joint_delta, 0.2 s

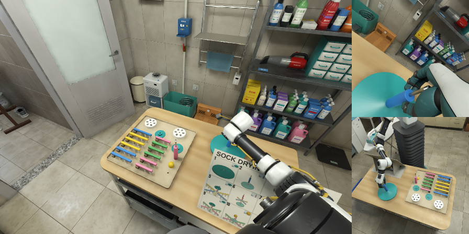R joints 0 47 83 16 -64 61, 404 -610 137, 0 0 -100, 54 -84 0, 19, tips 14 30 124, 23 65 125, 6 63 125, -10 43 56, -22 42 51. Torso joints 440. Base. Head -30 42. Camera 63 -49 790, 64 -37 -67, -50 -87 0

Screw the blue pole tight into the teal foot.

R442567511646635309504t500497500i500503500m500503500r500500500l500500500 B500500500
